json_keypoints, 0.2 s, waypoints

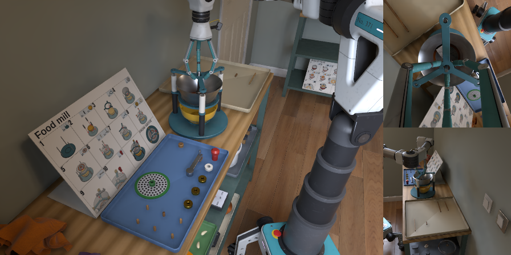R 417 -341 217, 0 0 -100, 6 100 0, 33, tips 0 -24 199, 20 12 199, -19 11 199. Base. Camera 574 624 717, -11 -79 -61, -99 13 1
{"arm": {"points": [416.8, -341.5, 337.1, 415.3, -367.7, 217.1, 418.2, -314.7, 217.2], "thumb": [0.0, -23.8, 198.7], "index": [19.8, 11.5, 199.0], "middle": [-19.3, 11.0, 198.9]}, "base": [0.0, 0.0, 0.000]}

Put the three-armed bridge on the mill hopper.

{"arm": {"points": [417.2, -341.8, 331.5, 416.1, -361.0, 211.4, 418.2, -321.9, 211.5], "thumb": [0.0, -13.8, 196.6], "index": [8.1, 3.2, 195.0], "middle": [-8.3, 3.9, 195.3]}, "base": [-0.1, 0.0, 0.000]}
